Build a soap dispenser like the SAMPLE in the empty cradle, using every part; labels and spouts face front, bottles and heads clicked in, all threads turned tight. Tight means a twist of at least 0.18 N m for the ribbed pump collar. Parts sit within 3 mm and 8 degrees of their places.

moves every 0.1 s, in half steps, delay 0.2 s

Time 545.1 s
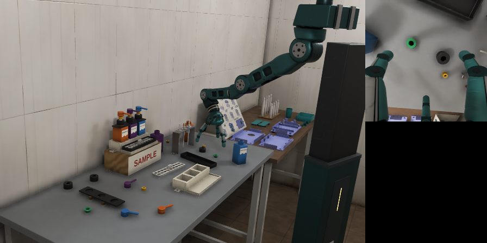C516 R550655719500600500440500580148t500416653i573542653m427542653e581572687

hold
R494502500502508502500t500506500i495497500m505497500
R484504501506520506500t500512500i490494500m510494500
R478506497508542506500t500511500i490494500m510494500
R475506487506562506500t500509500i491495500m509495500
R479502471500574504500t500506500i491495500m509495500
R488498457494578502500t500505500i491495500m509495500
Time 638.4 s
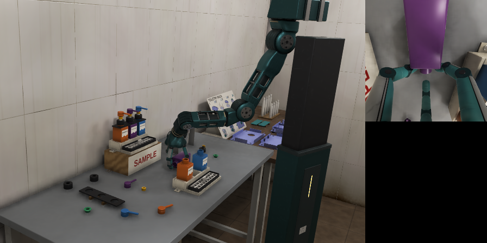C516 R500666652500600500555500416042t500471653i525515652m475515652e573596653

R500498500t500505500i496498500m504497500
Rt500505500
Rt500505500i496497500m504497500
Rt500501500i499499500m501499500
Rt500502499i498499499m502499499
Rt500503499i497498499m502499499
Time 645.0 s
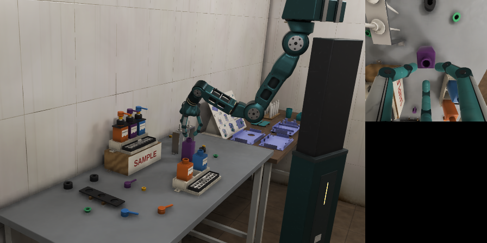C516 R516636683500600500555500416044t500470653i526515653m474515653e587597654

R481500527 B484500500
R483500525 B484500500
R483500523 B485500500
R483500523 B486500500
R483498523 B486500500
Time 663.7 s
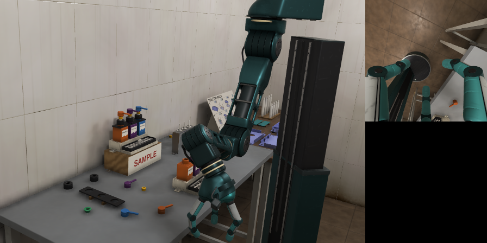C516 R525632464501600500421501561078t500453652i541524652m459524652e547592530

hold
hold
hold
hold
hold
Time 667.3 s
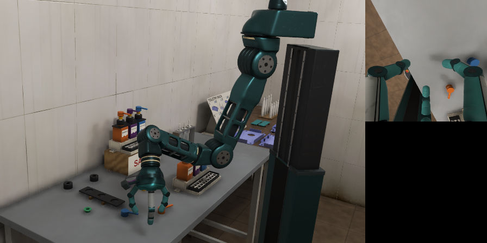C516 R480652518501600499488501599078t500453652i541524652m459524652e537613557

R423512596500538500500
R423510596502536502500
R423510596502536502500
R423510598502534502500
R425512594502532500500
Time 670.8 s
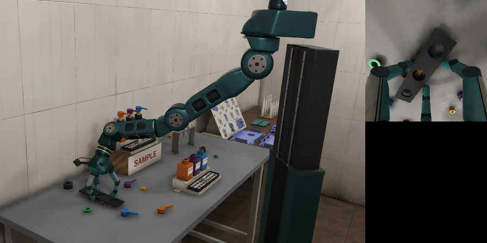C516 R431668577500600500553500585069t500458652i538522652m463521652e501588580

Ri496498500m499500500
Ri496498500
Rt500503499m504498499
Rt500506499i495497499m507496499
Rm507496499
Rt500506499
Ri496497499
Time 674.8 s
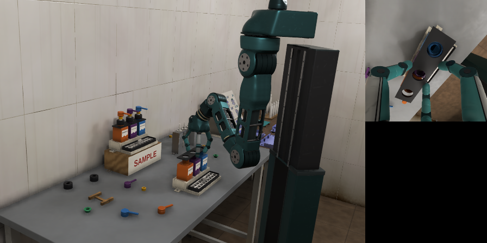C516 R524638626500600500586500449062t500458652i533519652m467519652e564619569

R502516498i498496499m502496499
R502518498i498496499m502496499
R500518500i498496499m501496499
R500518500i498496499m501496499
R500512500i498496499m501496499
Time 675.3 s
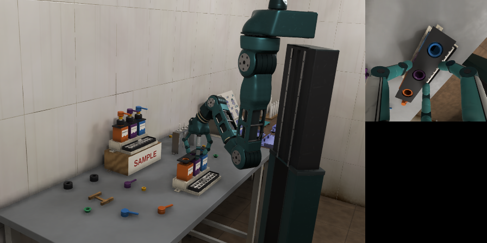C516 R524641625500600500586500449062t500458652i533519652m467519652e565619567

Ri498496500m501496500
Ri498496500m501496500
Ri498496500m501496500
R500504500t500505499i498496500m501496499
Rt500502500i499498500m501498500
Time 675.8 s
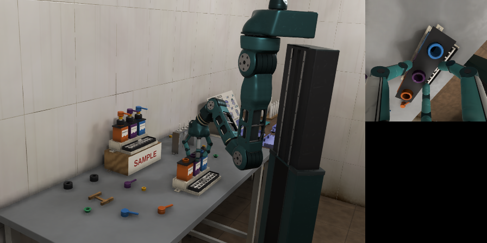C516 R524643625500600500586500449062t500458652i532519651m467519652e566619566

Rt500499500i500500501m499500500
Ri501501500
Rt500499500i502501500m498501500
Rt500498500i503502500m497502500
Rt500497500i504503501m496502500
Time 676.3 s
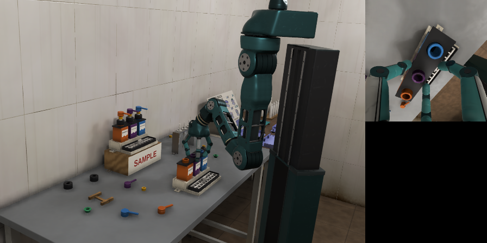C516 R524643626500600501586500449064t500456653i532519651m466520652e566619566

Rt500495500i509505501m494503500
Rt500498500i511506502
Ri512507502
R500500500i503502501
Ri499499500
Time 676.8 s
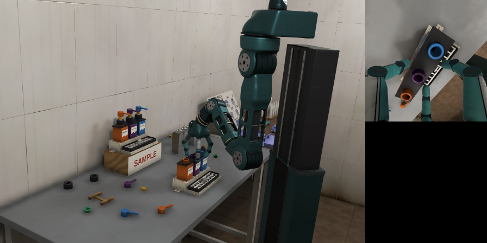C516 R524643625500600500586500449077t500452653i541523652m460523652e566619566

hold
hold
R500498500
R498486496
R492472490500496500500
R478462465500484500500
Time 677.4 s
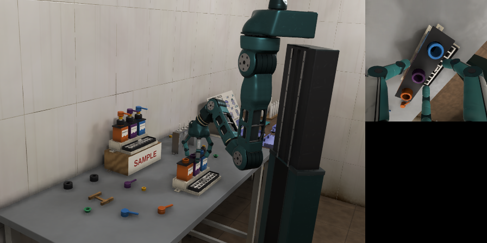C516 R524643625500600500586500449078t500452653i541524652m459523652e566619566

R461458438500472500500t500503500i498499500m502499500
R448464411500458500500t500509500i493496500m507496500
R439474397500450500500t500512500i490494500m510494500
R433480391498446500500t500512500i490494500m510494500
R431484395498446500500t500512500i489494500m510494500
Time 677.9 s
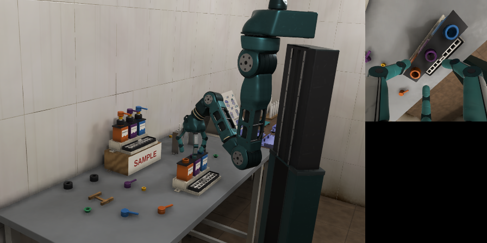C516 R517634613500600501594500466073t500455653i539523653m461522652e566619567

R420498408498450500500t500506500i495497500m504498500
R408516421498456500500t500505500i495497500m504498500
R397530433496462500500t500503499i496498499m503498499
R393538439496468502500t500511496i487492495m513492495
R389542441498474502500t500501500i499499500m501500500
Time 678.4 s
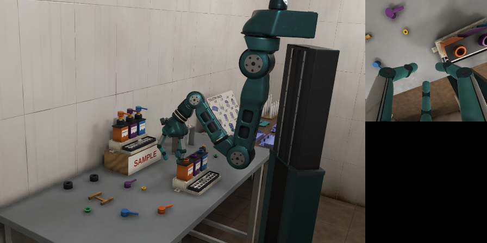C516 R497632588501600501599499512045t500470653i527516653m472516652e559618570

R391542441498478502500t500506498i492496497m507496498
R391540443498480504500t500494502i505503503m495503503
R389542443500482504500t500496501i504502502m497502502
R389542443500484502500i505503502
R389542443500486502500
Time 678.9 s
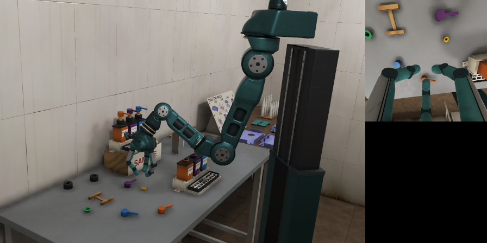C516 R468643572501600500594499535029t500477651i519511650m480512651e542615571

R389542443498488504500
R393542443498488504500
R402542449500490502500
R412542456500492502500
R437538469
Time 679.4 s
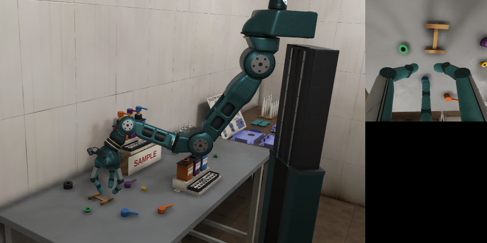C516 R439654556501600500588499547039t500472652i524514652m476514653e519605566

R465532482500498504500
R486520493
hold
hold
hold
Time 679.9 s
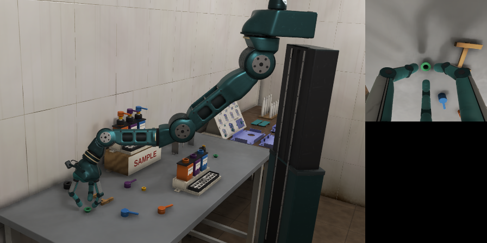C516 R425663549501600500586499551039t500472652i524514652m476514653e504593563

R498502500
hold
R498506500
R500516502
R500526502
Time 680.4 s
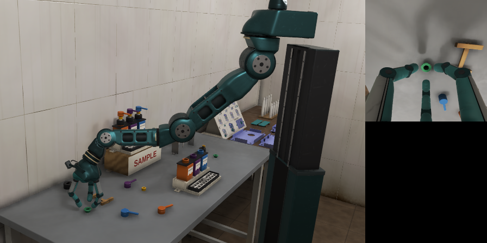C516 R425663549500600500586500551039t500472652i524514652m476514653e505593563

R500528500
R498522500
R498512500
R500504500
hold
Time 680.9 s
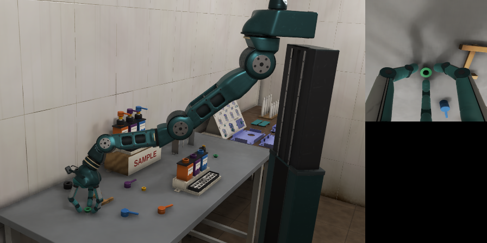C516 R424669549500600500586500551039t500472652i524514652m476514653e502591563

Rt500504500i496498500m504498500
Rm505497500
Rt500504500i496498500
Rt500504500i496498500m505497500
Rt500504500i496498500m505497500
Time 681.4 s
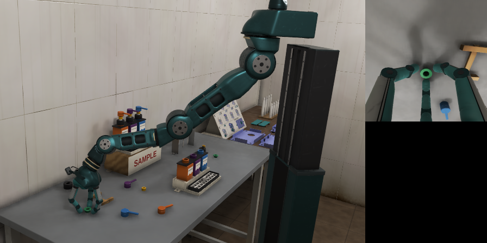C516 R424669549500600500586500551034t500475652i522513652m478513653e502590563

Rt500504500i496498500m505497500
Rt500504500i496497500m505497500
Rt500501500i499499499m502499499
Rt500503498i495497497m505497497
hold
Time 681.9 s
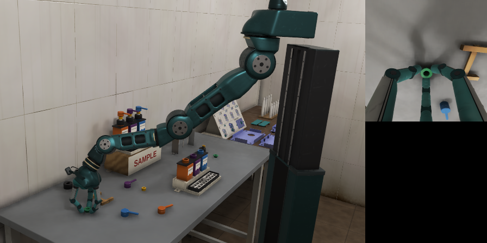C516 R424669549500600500586500551023t500480653i518510653m484509653e502591563

hold
Rt500502499m504498498
hold
Ri496498499
hold
R500492500
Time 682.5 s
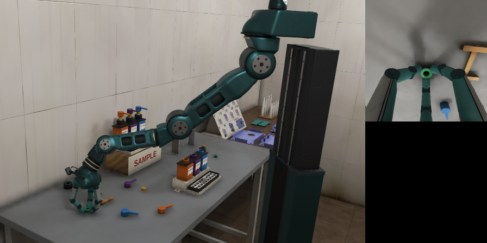C516 R424669549500600500586500551022t500480652i517510652m484509652e502591563

R500470500
R500450500
R500442500
R500450500
R502472500
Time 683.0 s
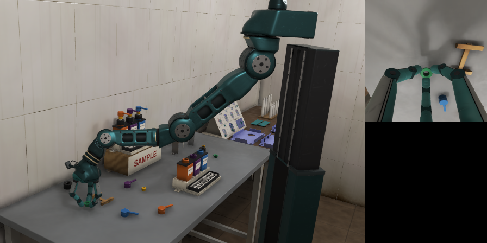C516 R424662549500600500586500551022t500480652i518510653m484509652e504593563

R500492500
hold
hold
hold
hold
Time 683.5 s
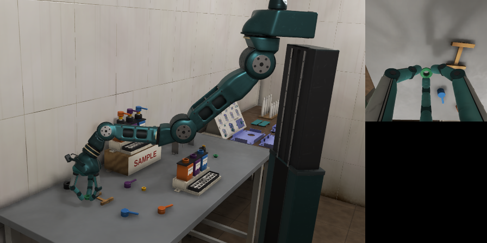C516 R424657549500600500586500551022t500480652i518510653m484509652e505594563

B494500496
B482500489
B467501480
B455501472
R512492505i496497498 B446502467
B441502464
